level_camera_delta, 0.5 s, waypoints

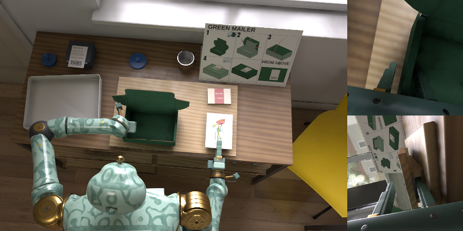R 206 1470 358, 8 6 100, 0 100 -6, 40. L -210 1480 448, 2 96 29, 100 1 -9, 35. Base. Camera 1516, 0 95 32, 100 0 0

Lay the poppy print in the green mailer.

R500501503500500500460 L500505501500500500474 B500500500
